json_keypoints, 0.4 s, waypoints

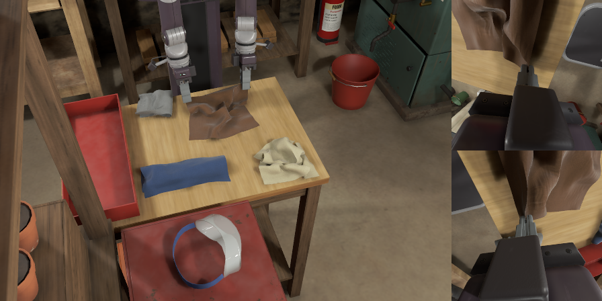R 401 -117 838, 25 5 -97, 97 1 25, 2. L 387 92 835, 26 -8 -96, -97 0 -26, 3. Base. Camera 1597 -250 1874, -66 14 -74, 24 97 -3
{"right": {"points": [370.8, -122.6, 954.4, 389.9, -116.7, 835.6, 411.4, -116.5, 841.1]}, "left": {"points": [355.5, 101.6, 950.5, 375.9, 91.9, 832.1, 397.7, 91.9, 838.1]}, "base": [0.0, 0.0, 0.000]}

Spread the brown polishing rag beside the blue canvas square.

{"right": {"points": [357.7, -123.8, 946.6, 377.7, -117.3, 828.0, 397.0, -117.2, 833.0]}, "left": {"points": [341.8, 102.2, 941.8, 363.5, 92.5, 823.8, 382.8, 92.5, 829.0]}, "base": [0.1, -0.1, 0.000]}
